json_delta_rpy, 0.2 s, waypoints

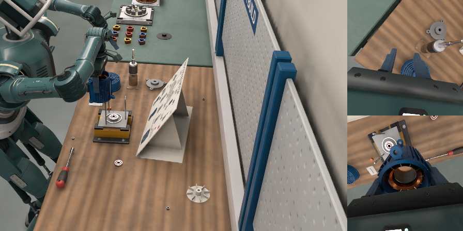R 355 -63 273, 1 0 -100, -10 -99 0, 84. L 349 463 183, 45 23 -86, 45 -89 0, 40. Base. Camera 616 -1591 1211, 2 82 -57, 100 1 6

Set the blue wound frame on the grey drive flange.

{"right": {"position": {"x": -5.8, "y": 12.9, "z": -5.2}, "rotation": {"roll": -0.1, "pitch": 0.5, "yaw": 4.8}, "grip": 0.66}, "left": {"position": {"x": -0.6, "y": -0.1, "z": 0.2}}}
